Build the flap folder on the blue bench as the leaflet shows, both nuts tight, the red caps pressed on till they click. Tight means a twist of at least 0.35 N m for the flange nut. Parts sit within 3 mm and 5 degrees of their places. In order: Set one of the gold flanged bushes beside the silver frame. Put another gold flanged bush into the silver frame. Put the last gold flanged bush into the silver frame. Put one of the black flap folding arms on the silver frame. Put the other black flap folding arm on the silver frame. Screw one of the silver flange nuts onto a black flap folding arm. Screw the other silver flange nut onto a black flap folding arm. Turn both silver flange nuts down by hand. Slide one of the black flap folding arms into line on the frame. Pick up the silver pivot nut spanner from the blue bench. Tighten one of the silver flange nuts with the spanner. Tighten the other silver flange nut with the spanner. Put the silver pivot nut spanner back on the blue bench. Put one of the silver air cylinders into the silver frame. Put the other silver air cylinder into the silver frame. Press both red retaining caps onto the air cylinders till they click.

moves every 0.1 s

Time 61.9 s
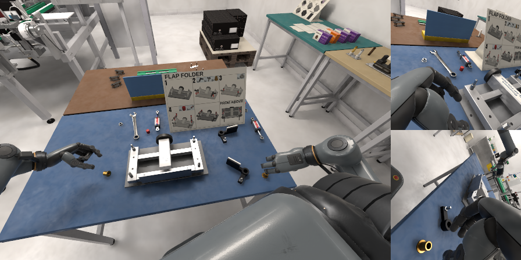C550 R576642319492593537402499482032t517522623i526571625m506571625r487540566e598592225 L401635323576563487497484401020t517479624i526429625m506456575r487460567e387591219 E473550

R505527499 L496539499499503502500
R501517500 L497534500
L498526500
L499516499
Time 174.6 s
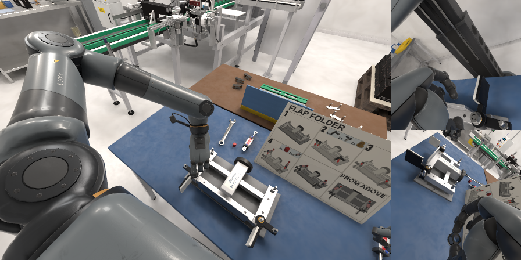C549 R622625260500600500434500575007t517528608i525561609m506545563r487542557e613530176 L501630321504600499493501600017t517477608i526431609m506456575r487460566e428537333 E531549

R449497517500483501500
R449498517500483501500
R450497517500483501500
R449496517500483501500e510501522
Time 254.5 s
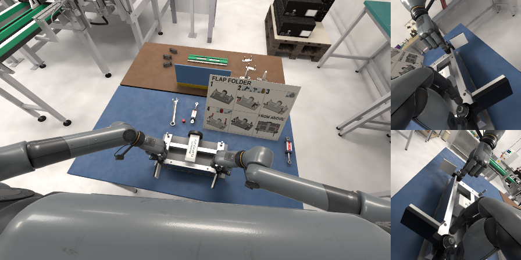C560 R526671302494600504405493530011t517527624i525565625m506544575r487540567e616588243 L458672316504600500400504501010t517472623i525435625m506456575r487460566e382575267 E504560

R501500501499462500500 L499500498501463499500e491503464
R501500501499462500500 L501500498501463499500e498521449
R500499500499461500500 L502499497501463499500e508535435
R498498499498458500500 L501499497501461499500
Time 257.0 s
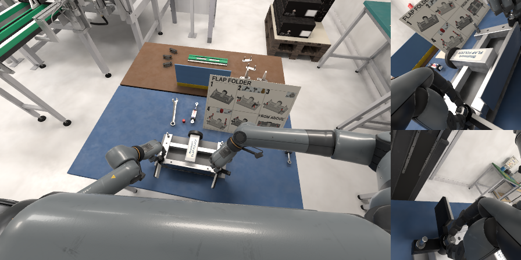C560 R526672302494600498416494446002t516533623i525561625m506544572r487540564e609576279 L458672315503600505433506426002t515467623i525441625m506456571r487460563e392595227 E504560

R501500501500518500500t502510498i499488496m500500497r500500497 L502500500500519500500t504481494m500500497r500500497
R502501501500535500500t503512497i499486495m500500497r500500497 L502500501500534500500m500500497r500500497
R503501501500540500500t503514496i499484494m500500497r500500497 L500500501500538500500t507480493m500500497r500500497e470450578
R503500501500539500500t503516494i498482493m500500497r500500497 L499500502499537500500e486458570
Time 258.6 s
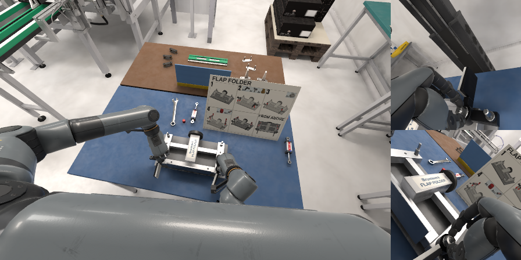C560 R527671302498600506485494599002t515534622i525560625m506545564r486542556e576608198 L459672315503600496453505588002t516467623i525441625m506455564r486457556e396582286 E504560

Rt506516495i499483493r500501500
Rt504513496i499486495 Lt504486495i499517493
Rt501504499i500495499r500499500 Lt501495499i499506498
Rt499500500i500501500r500499500 Lt500501500i500499500
R500500500t499499500 Lt500501500i500499500
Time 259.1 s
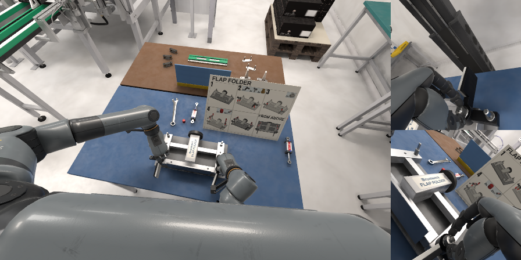C560 R527671302499600506485493599004t516533623i525562625m506545564r487542556e576608198 L459672315502600496452504588004t516468623i525439626m506455564r486457556e396582286 E504560

Rt500498500i500501500 Lt500502500i500499500
Rt500498500i500501500 Lt500502500i500499500
Rt500498500i500502500 Lt500505500i500496499m500500502r500501502
Ri500502499 Lt501503500m500501505r500501505
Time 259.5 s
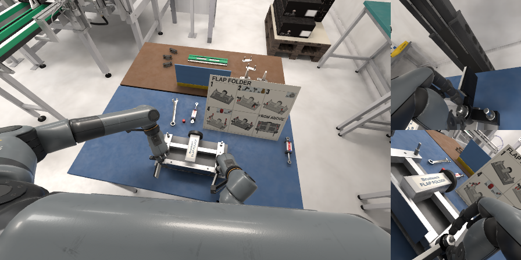C560 R527671302499600506485494599007t515530623i525563625m506545564r487542556e575608198 L459672315502600497453504588008t516471623i525436626m506455564r486457557e396582286 E504560

Rm500499502r500499502 Lm500502507r500503506
Rt501499500i500501500m500499505r500499505 Lm500501507r500502506
R500500500500496500500t501498501m500500506r500499507 L500500499499497500500i500501500m500500506r500501505e499497501
R499500501500478500500t501498501m500500506e545493524 L500501500499479500500i500501500e488495490
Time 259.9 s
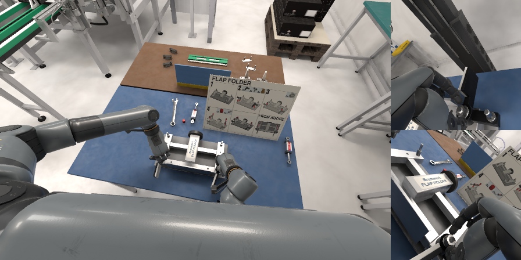C560 R527671302498600506479494598009t516528623i525565625m506544569r487541562e577608199 L459672315502600496448505585010t516472623i525434625m506457574r487460565e396581286 E504560

R499500502500458500500m500500505r500499505 L499501501500460500500r500500502
R500500502500451501500m500499504 L499500501500453500500
R500499502500452501500m500500503r500500502 L499499501500454500500
R501499502499455500500e552457582 L498499500501457499500
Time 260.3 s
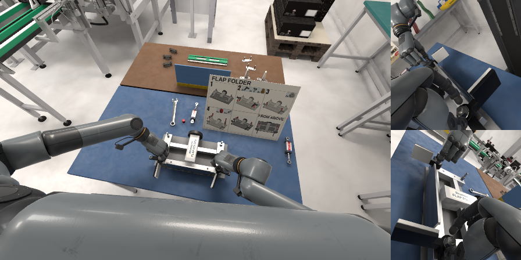C560 R526672302495600505421493561010t516527624i525565625m506544574r487540566e608598226 L458672315504600498406504534010t516472623i525435625m506456574r487460566e386578275 E504560

R502500501499458500500m500500501e532461573 L497500500501460499500
R500499501499460501500 L497501500501461500500
R499499501499461501500e507463571 L498500499501462500500e489499467
R501499502499462500500 L500499499501463499500e495515453
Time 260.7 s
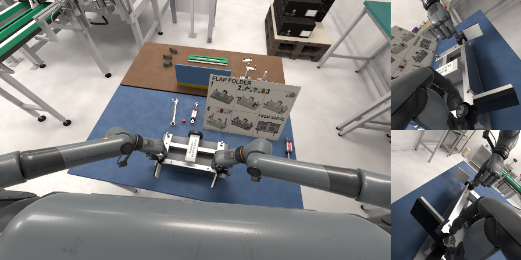C560 R526672302494600503401493513010t516528624i525565625m506544575r487540566e618581256 L458672316503600501401504484010t516472623i525435625m506456574r487460566e380575262 E504560

R500499500499461500500 L502499498501464499500
R498498499499459500500 L501499497501462499500e518543427
R497499499499458500500 L500499498501460499500
R498499499499470500500 L496500499501470501500
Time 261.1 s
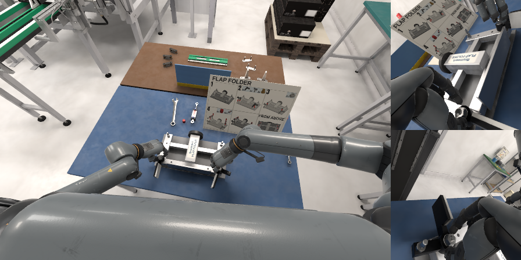C560 R526672302494600499413495450010t516528624i525565625m506544575r487540566e611577275 L458672315504600503429505430011t516473623i525435625m506456574r487460566e387591234 E504560

R499499500499486500500 L497500500501486501500
L499500501
hold
hold
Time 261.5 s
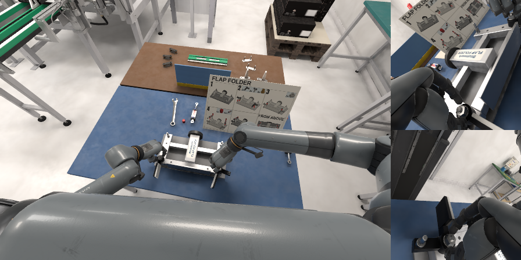C560 R526672302494600498417494445010t516528624i525565625m506544575r487540566e609578277 L457672315503600504433505426011t516473623i525435625m506456574r487460566e391595227 E504560

hold
Rt501505500i500496500 Lt501497500i500504500
Rt501506500i500495500 Lt500496500i499505500
Rt500506500i499495500 Lt500496500i499505500
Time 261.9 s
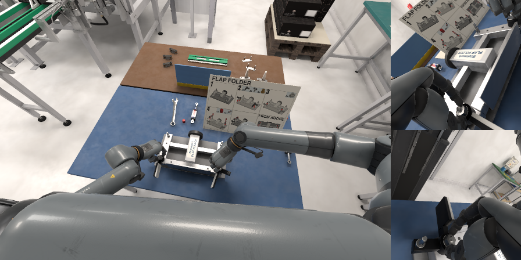C560 R526672302494600498417494445005t517532624i525563625m506544575r487540566e609578278 L457672315503600504433505426006t517470623i525438625m506456574r487460566e391595227 E504560

Rt500505500i500500499 Lt500496500i500501500
Rt500505498i499493498m500500499 Lt500499500
Rt502512496i499485495m500500497r500500497 Lt500495499i499507498
Rt502515495i498482494 Lt501488496i499515495m500500497r500500498
Rt502511496i499486495m500500497r500500497 Lt502482494i498521492r500500497
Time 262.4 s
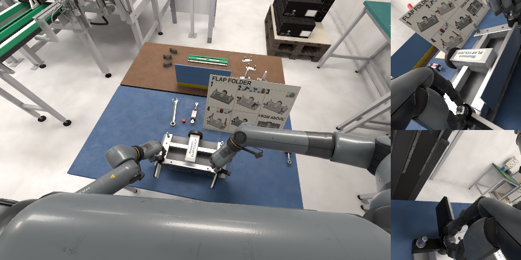C560 R526672302494600498417494445001t516534623i525561625m506544573r487540564e609578277 L457672315503600504433505426003t516468623i525439625m506456574r487460566e391595227 E504560

R501499501500507500500t502507498i499491497m500500497r500500497 L501500500500504501500m500500497r500500497
R502500501500526500500t503509497i499489496m500500497r500500497 L501500500500516500500t503483494m500500497r500500497
R502500501500541500500t503512496i499486495m500500497r500500497 L501500501500525500500m500500497r500500497
R502500501500543500500t503513496i498484494m500500497r500500497 L500500501500526500500t506482494m500500497r500500497
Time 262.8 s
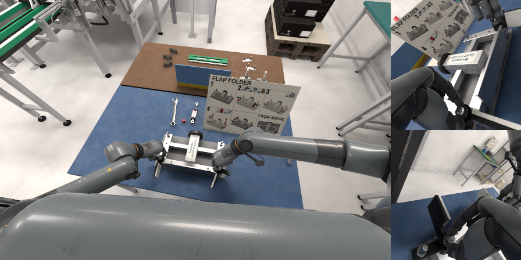C560 R526672302494600499403494476001t516534623i525562625m506544569r487540560e614577271 L458672315504600504419505441002t514467623i525442625m506456569r487460562e384588239 E504560

R502499500500540501500t503515495i498482493m500500497e515510456 L500499501500524500500
R501499500501538501500t504517494i499480492m500500497r500501498 L500500501500523500500m500500497r500499497
R501499499501538501500m500500497 L499500501499524500500
R500499499501539500500m500501498r500501499 L499500501499524500500m500500497r500499498e501483537
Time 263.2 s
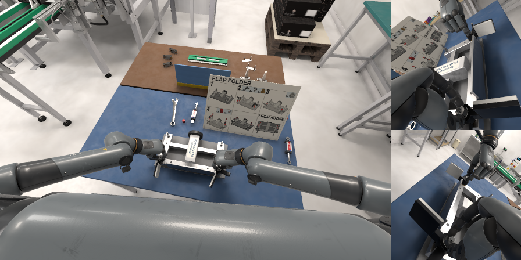C560 R526671302494600502406493533001t515534623i525561625m506544565r487541558e617585249 L458672315504600503404505473002t515467623i525441625m506456566r487459558e379575259 E504560

R499499499501542500500r500501499e468547413 L499500501499525500500
R500499499501545500500 L500500501500528500500
R500499498501548500500 L500500501500530500500m500499499r500499499
R500499498501550499500 L500499501499531499500
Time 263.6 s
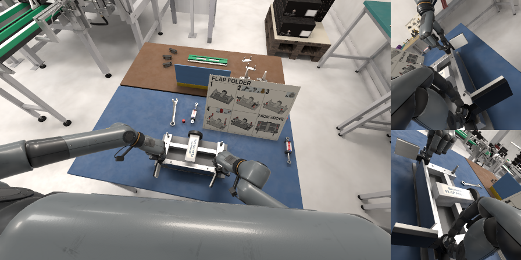C560 R526671302494600504438493578001t515534623i525560625m506545564r487542557e597604213 L458672315504600501400504507002t515467623i525441625m506456564r487459557e381574269 E504560

R500500498500551498500t507518494i499483493r500501500 L501500501499531500500
R500500498500551498500e397507456 L501500501500531500500
R500499498501537499500 L501499501500522500500
R500499499501516499500e473499493 L501499501499510500500
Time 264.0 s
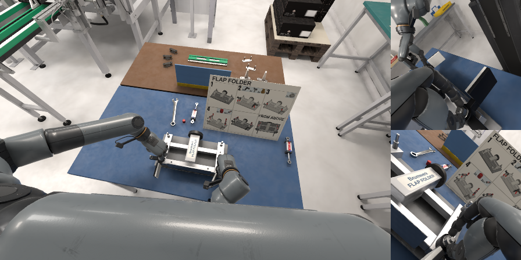C560 R528671302499600506506494600002t516534623i525560625m506545564r486543557e559608193 L459672315505600499413505549002t515467623i525441625m506455564r487458557e388578277 E504560

hold
R500499500500500500500m500500499
Rt504511497i499489496 Lt505484495i498518493r500499500
Rt502505499i500495499 Lt502493498i499508497
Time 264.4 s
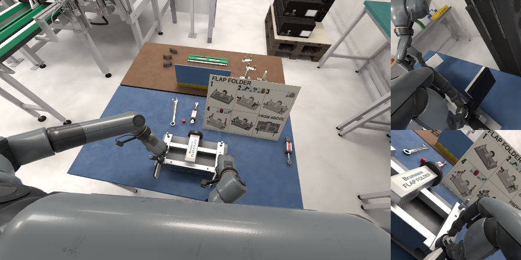C560 R527671302500600506513494599002t516534623i525560625m506545563r486543557e558608193 L459672315504600497415505553002t515467623i525441625m506455564r487458557e387578277 E504560

Rt499500500i500499500m500500501 Lt499500500i500499500r500501500
Rt500499500i500501500m500500501 Lt500501500r500501500
R500500500t500499500i500501500 Lt500502500i500499500
Rt500498499i500502499 L500500500t500502500i500499500
Rt500497499i500503499 Lt500504500i500497500
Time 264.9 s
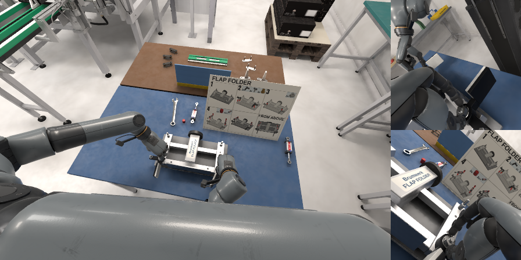C560 R528671302500600507513493599006t515531623i525563625m506545564r486543557e558608193 L459672315505600498415505553006t515469623i525438625m506455564r487458557e388578277 E504560

Lt500503500i500496500
Rt501498500m500499504r500499503 Lm500500501r500500501
Rt501498501i500501501m500500506r500498506 Lt501501500m500501505r500501505
Rm500500506r500498507 Lm500500506r500501505
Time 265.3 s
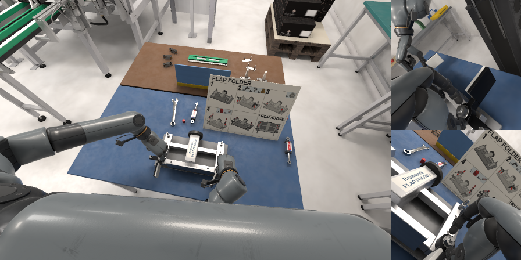C560 R528671302500600507513493599010t516528623i525565625m506544568r487542560e558608193 L459672315505600498415505553011t515472623i525434625m506456565r487459558e388578277 E504560

R500494500m500500506r500499506e506500501 L500495500t501501500m500500506r500501506
R500487500m500499505r500499504e508500501 L500487500m500500506r500501505
R500483500e505499500 L500483500m500501505r500500504
R500483500 L500483500
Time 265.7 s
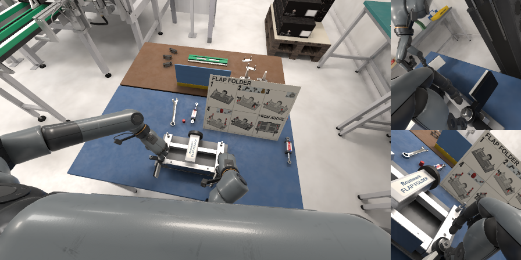C560 R527666302500600507513493599011t516527624i525566625m506544574r487540566e560608193 L459667315505600498415505553011t516473623i525434625m506456573r487460565e386576277 E504560

R500489500 L500488500
R500496500 Lr500500501
L500500500500500500500
R500500500
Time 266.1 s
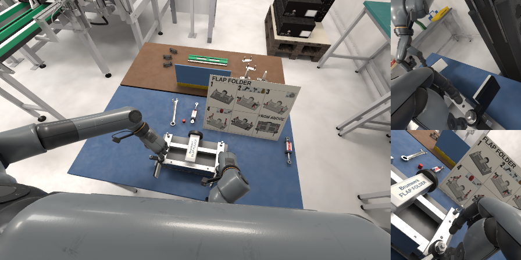C560 R528664302500600507513493599010t516527624i525566625m506543574r487540566e561608193 L459665315504600498415505553011t516473623i525434625m506457575r487459567e385574277 E504560

hold
hold
R499496506500501500500
R497492515500503500500e502510516
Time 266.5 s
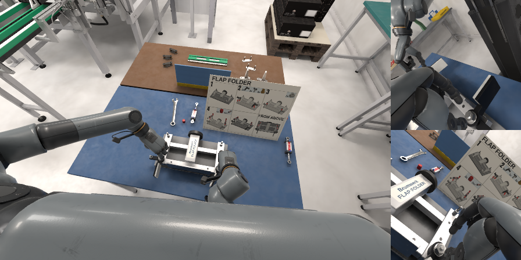C560 R527663303500600506514494599010t516527624i525566625m506543574r487540566e560609194 L459665315504600498415505553011t516473623i525434625m506457575r487459567e385574277 E504560

R495492527499505500500i500501500e507518533
R495496535498507501500e508521544
R502498528498510501500e506515536
R510499510498513500500e505506518
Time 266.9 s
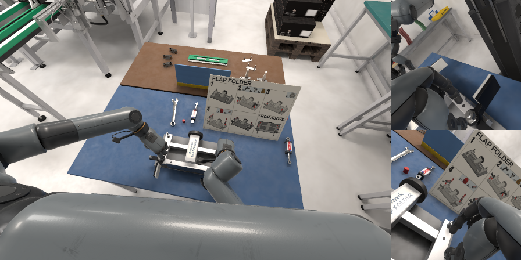C560 R527661315500600504527496596011t516527624i525567625m506543574r487540566e563616208 L459665315504600498415505553011t516473623i525434625m506457575r487459567e385574276 E504560

R517499485499512500500e504495489 L500499499
R521499465499510500500e500486465
R521502459499508500500
R518505464499507500500
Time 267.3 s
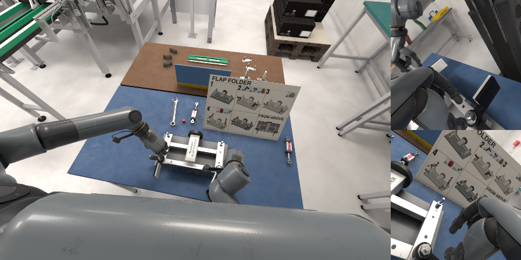C560 R535661302500600502540498591011t516527624i525567625m506543574r487540566e564611199 L459664316504600498415505553011t516473623i525434625m506457575r487459567e385574277 E504560

R513508476499505500500
R508510488
R503507495
hold
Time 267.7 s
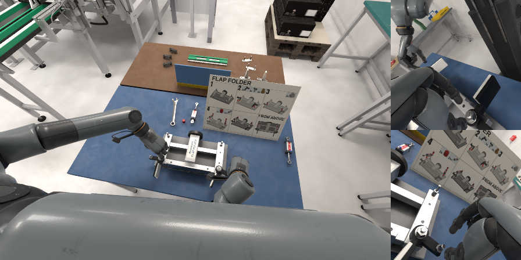C560 R538664296500600501543499590011t516527624i525567625m506543574r487540566e565607192 L459664315504600498415505553011t516473623i525434625m506457575r487459567e385574277 E504560

R500500499
hold
R500501500
R500508500
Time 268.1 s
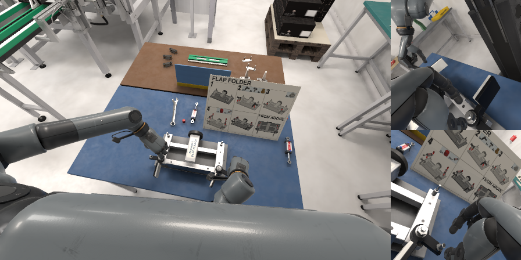C560 R538665296500600501543499590011t516527624i525567625m506543574r487540566e565607192 L459664315504600498415505553011t516473623i525434625m506457575r487459567e385574277 E504560

R499515499500500501500
R499516499
R500514499
R500508499
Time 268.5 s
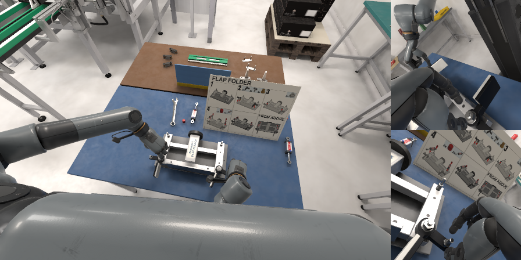C560 R538672296499600501543499590011t516527624i525567625m506543574r487540566e565607192 L459664315504600498415505553011t516473623i525434625m506457575r487459567e385574277 E504560

R500503500
hold
hold
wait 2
Rt501505500i500494500
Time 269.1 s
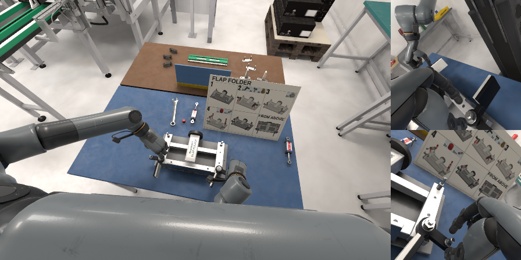C560 R538672296499600501543499590011t516527624i525566625m506543574r487540566e565607192 L459664315504600498415505553011t516473623i525434625m506457575r487459567e385574277 E504560

hold
Rt500505500i499493500
Rt500504500i499493500
Rt500504500i499493500
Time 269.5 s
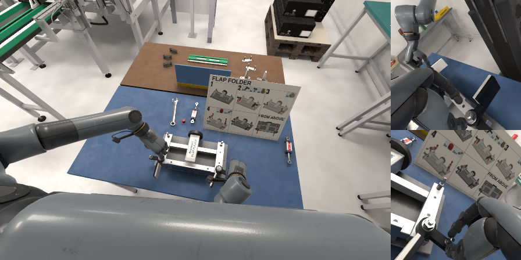C560 R538672296499600501543499590001t517533624i525559626m506543574r487540566e565607192 L459664315504600498415505553011t516473623i525434625m506457575r487459567e385574277 E504560

Rt500504500i499493499
Rt500505500
Rt500503499i499495498
Rt501507497i499490496m500500498r500500499
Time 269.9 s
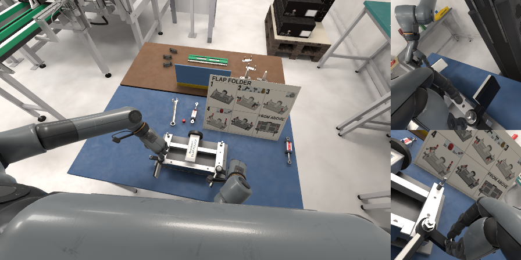C560 R538672296499600501543499590000t516535624i524555625m506543574r487540566e565607192 L459664315504600498415505553011t516473623i525434625m506457575r487459567e385574277 E504560

Rt502512495i499486494m500500497r500500497
R501500500500499500500t502513495i499486494m500500497
R501499502500496500500t502511497i499488496m500500497r500500497
R502499503500494500500t502506498i499492497m500500497r500500497
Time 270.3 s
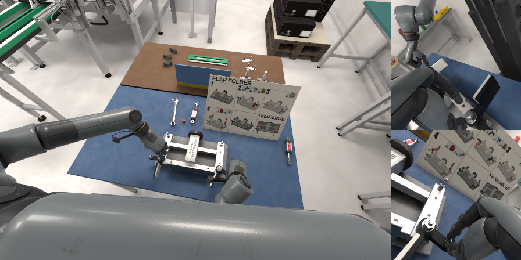C560 R538672297499600501540499592000t516535623i524553625m506544570r487540563e567607193 L459664315505600498415505553011t516473623i525434625m506457575r487459567e385574277 E504560

R502499503500494500500t502505499i500494498m500500497r500500497
R502500503500493500500m500500497r500500497
R502500503500493500500m500500497r500501498
R502499503500493500500m500501498
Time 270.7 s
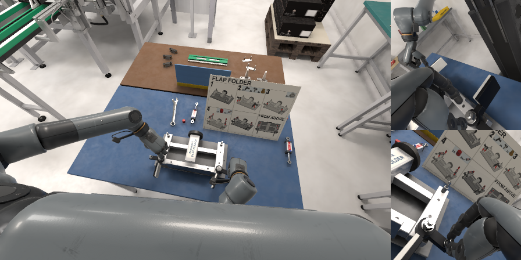C560 R539672298499600501530499595000t516534624i524553625m506544566r487541559e571607194 L459664315504600498415505553011t516473623i525434625m506457575r487459567e385574277 E504560

R501499503500493500500r500501499
R501500503500493500500t501508498r500501499
R501500503500493500500t501507498
R502500503500493500500
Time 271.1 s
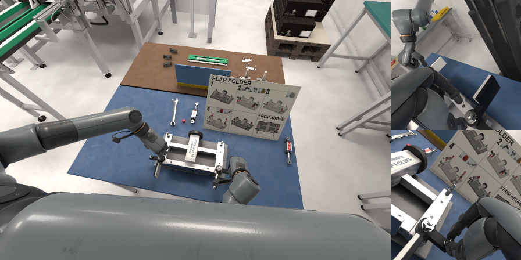C560 R539672299499600501520499598000t516535623i524553625m506545566r487542558e575607196 L459664315504600498415505553011t516473623i525434625m506457575r487459567e385574277 E504560

R501499503500494500500
R501499502500496500500t502507498
R500500500500498500500
hold
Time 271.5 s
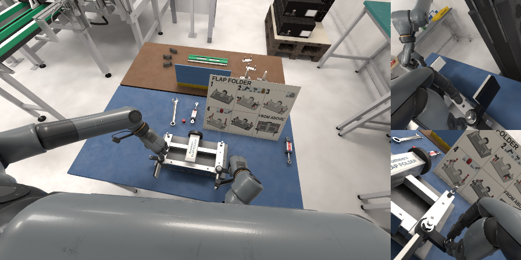C560 R539672300499600501515499599000t516535623i524553625m506545566r487542558e578607197 L459664315504600498415505553011t516473623i525434625m506457575r487459567e385574277 E504560

hold
Rt501503499i500497499
Rt500499500i500499500
R501500500i500501500
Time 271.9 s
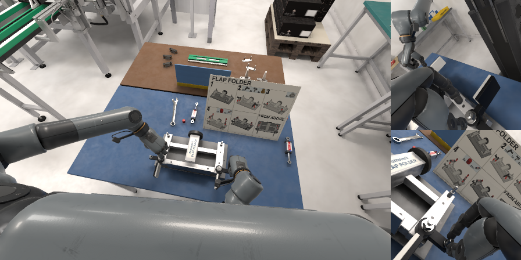C560 R539672300499600501515499599000t516534623i524554626m506545566r487542558e578607197 L459664315504600498415505553011t516473623i525434625m506457575r487459567e385574277 E504560

Rt500499500i500501500
Rt500498500i500502500
Rt500497500i500503500
Rt500492500i501510500m500499503r500499503
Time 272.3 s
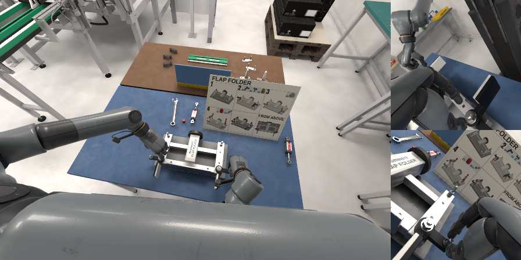C560 R539672300499600501515499599002t516531623i524557625m506544566r487542558e578607197 L459664315504600498415505553011t516473623i525434625m506457575r487459567e385574277 E504560

Rt501493500i501510499m500500506r500499505
Rt501497500m500500506r500499506
Ri500503500m500500505r500499505
Rm500500503
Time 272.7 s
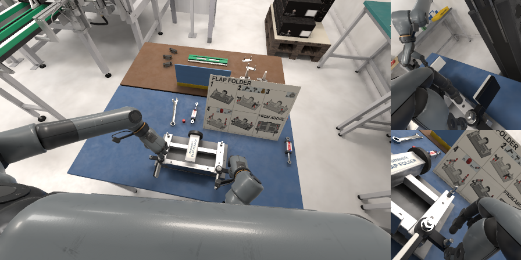C560 R539672300499600501515499599011t517527623i525566625m506544573r487540565e578607197 L459664315504600498415505553011t516473623i525434625m506457575r487459567e385574277 E504560

Rm500500502r500500502
R500496500
R500491500e504498501
R500485500e505498500
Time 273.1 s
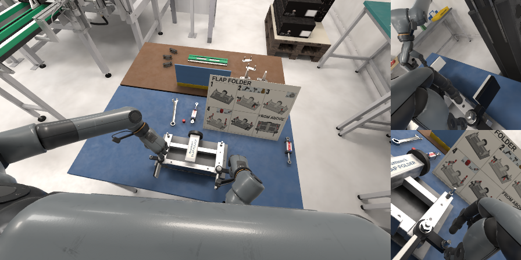C560 R539670300499600501515499599011t517527624i525566625m506544574r487540567e579606197 L459664315504600498415505553011t516473623i525434625m506457575r487459567e385574277 E504560

R500480500e504498499
R499479500
R499483500
R500490500
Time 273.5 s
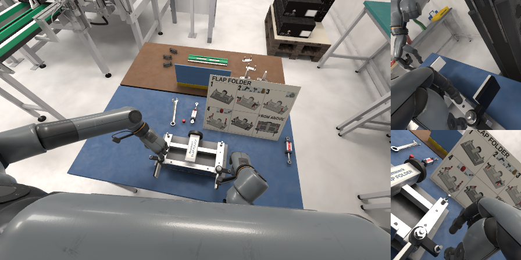C560 R539661300499600501515499599011t517527624i525566625m506544574r487540567e580606196 L459664315504600498415505553011t516473623i525434625m506457575r487459567e385574277 E504560

hold
hold
hold
hold
L493495504500497500500
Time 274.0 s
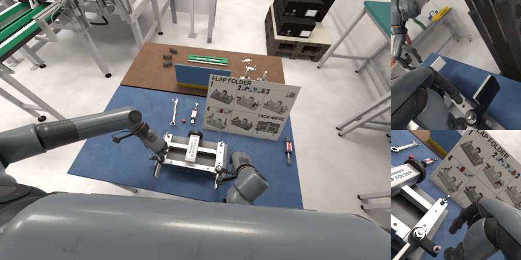C560 R539661300499600501515499599011t517527624i525566625m506544574r487540567e580605196 L458664315505600498415505553011t516473623i525434625m506457575r487459567e385574277 E504560

L484491508500493501500
L472490514500487501500
L462492519500482500500
L455493523500479501500
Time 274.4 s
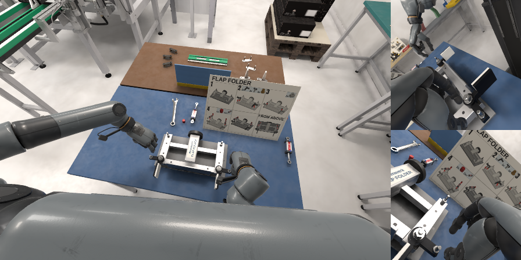C560 R539661300499600501515499599011t517527624i525566625m506544574r487540567e580606196 L445660323504600499406504533011t516473623i525434625m506457575r487459567e381568272 E504560

L452494524500478501500
L451495526500477501500e492482490
L451496526500477501500
L452496525500477501500
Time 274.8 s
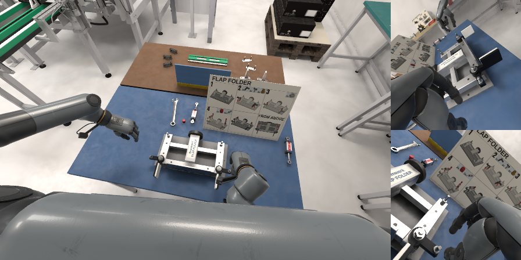C560 R539661300499600501515499599011t517527624i525566625m506544574r487540567e580606196 L426658332503600500400503503011t516473623i525434625m506457575r487459567e377561268 E504560

L452497524500477501500
R500499500 L452497525500477501500
L452497525500477501500
L452496526500478501500
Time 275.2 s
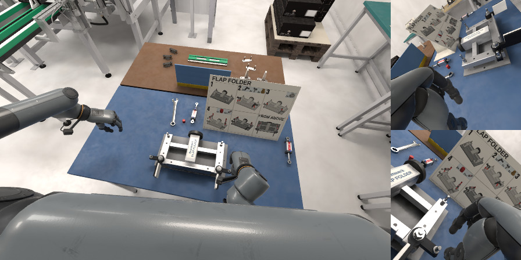C560 R539661300499600501515499599011t517527624i525566625m506544574r487540567e580606196 L405657343502600500405502469011t516473623i525434625m506457575r487459567e377560266 E504560

L452497525500478502500e501499504
L455497523500478502500e501499506
L459497522500480501500e503501506
L469497516500485501500e502505506
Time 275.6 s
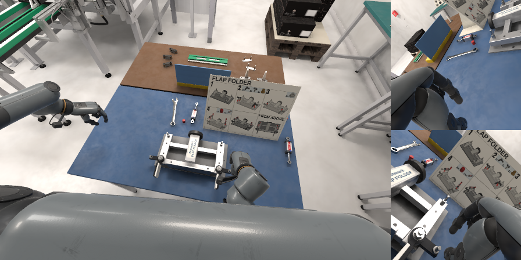C560 R539661300499600501515499599011t517527624i525566625m506544574r487540567e580606196 L384655354501600500422501438011t516473623i525434625m506457575r487459567e377561268 E504560

L479499510500491501500e502503504
L490500505501495501500
hold
hold
